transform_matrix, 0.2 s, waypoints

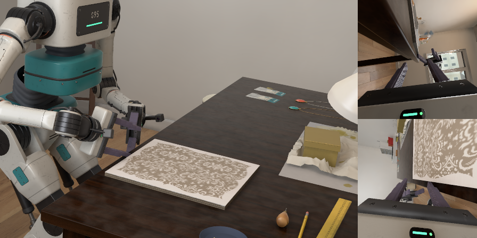R 448 -272 48, 26 88 -40, -12 -38 -92, 70. L 394 -158 4, 40 -92 0, 1 0 100, 70. Camera 1155 -1714 676, -35 88 -32, 91 39 10
right matrix: 0.956 -0.122 0.265 0.448 -0.292 -0.376 0.879 -0.272 -0.008 -0.918 -0.395 0.048; gripper: 0.070
left matrix: 0.917 0.006 0.398 0.394 0.398 -0.001 -0.917 -0.158 -0.005 1.000 -0.003 0.004; gripper: 0.070

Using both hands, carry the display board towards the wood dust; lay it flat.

right matrix: 0.955 -0.119 0.270 0.448 -0.295 -0.377 0.878 -0.274 -0.002 -0.918 -0.396 0.049
left matrix: 0.917 0.005 0.398 0.393 0.398 -0.001 -0.917 -0.157 -0.005 1.000 -0.003 0.005
